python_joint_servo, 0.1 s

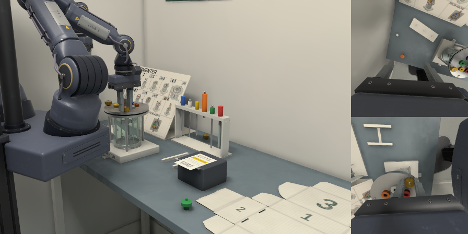R joints 103 -68 93 129 60 60 64, 326 -143 960, 0 0 -100, -95 30 0, 25. L joints -17 23 -9 96 -18 66 10, 462 186 1072, 0 0 -100, -13 -99 0, 82. Torso joints 568. Base. Camera -710 -932 1290, 84 47 -27, 49 -87 0
right.servo_j([1.798, -1.195, 1.617, 2.260, 1.042, 1.043, 1.110])
right.gripper.move(0.025)
left.servo_j([-0.305, 0.409, -0.154, 1.667, -0.315, 1.144, 0.171])
left.gripper.move(0.082)
torso.move(0.568)
base.move(0.000, 0.000, 0.000)

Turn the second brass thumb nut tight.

right.servo_j([1.798, -1.192, 1.617, 2.259, 1.037, 1.042, 1.208])
right.gripper.move(0.000)
left.servo_j([-0.306, 0.408, -0.153, 1.665, -0.315, 1.147, 0.172])
torso.move(0.567)
